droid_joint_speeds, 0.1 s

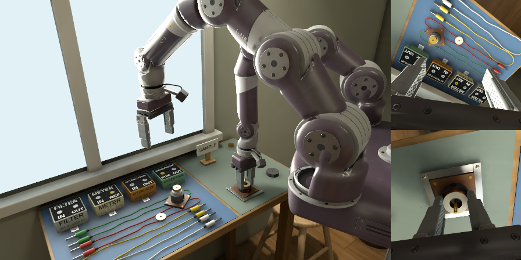R joints -12 53 25 106 2 -4 32, 362 -124 36, 1 0 -100, 38 93 0, 38. L joints -6 38 4 85 0 54 6, 524 138 300, -1 0 -100, 0 100 0, 94. Torso joints 793. Camera -6 712 675, 52 -74 -42, -83 -56 -3

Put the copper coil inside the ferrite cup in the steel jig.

[-0.02, 0.01, 0.00, 0.00, 0.06, 0.00, -0.04, 0.29, 0.00, 0.00, 0.00, 0.00, 0.00, 0.00, 0.00, 0.00, 0.000]
